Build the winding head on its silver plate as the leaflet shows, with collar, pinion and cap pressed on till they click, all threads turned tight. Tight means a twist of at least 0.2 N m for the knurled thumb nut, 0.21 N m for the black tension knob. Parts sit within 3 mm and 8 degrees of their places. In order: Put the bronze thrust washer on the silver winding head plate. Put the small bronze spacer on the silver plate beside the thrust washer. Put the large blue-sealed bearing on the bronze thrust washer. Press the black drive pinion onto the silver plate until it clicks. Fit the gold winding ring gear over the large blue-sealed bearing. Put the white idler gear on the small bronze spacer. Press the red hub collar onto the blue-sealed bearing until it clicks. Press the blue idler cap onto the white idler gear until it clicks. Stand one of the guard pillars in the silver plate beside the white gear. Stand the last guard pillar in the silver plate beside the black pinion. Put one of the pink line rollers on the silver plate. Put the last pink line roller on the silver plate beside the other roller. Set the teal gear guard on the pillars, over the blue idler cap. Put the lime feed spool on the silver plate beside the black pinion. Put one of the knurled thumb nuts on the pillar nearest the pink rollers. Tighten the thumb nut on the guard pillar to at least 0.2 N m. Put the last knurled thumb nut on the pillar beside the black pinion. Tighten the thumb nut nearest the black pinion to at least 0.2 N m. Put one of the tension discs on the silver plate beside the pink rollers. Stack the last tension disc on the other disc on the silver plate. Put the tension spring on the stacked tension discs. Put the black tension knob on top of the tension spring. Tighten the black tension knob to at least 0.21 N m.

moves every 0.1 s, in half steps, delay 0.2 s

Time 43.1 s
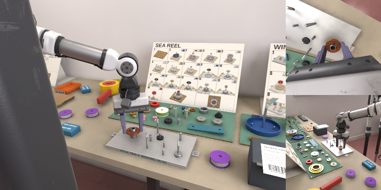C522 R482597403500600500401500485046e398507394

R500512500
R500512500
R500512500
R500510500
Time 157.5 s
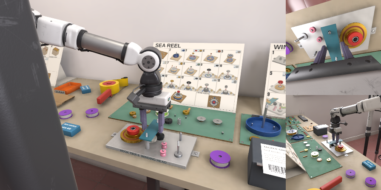C522 R499591397500600500410500543047e413504401

hold
R500488500
R501478504
R508476530500498500500
R515484560
R522494586500496500500
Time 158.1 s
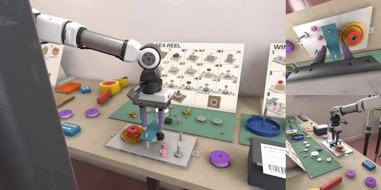C522 R499588399500600500410500543047e413503401

R525502599500496500523
R526506607502496500500
R526508607502496500500
R526508607502496500500
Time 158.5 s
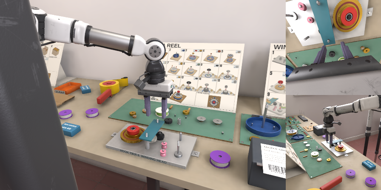C522 R504588418499600500409500540047e419505403

R526510607500496500500
R524514596500496500500
R521522580502496500500
R513526549
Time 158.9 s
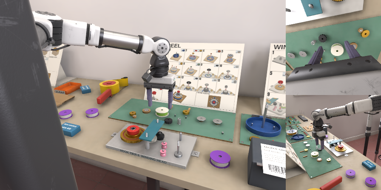C522 R509590439499600499407499538070e429510406

R506526522502498498500
R501516506
hold
hold
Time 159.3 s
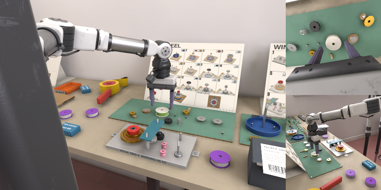C522 R511594446499600500407500536070e433514406

R500502498
hold
hold
R500506500
R500516500
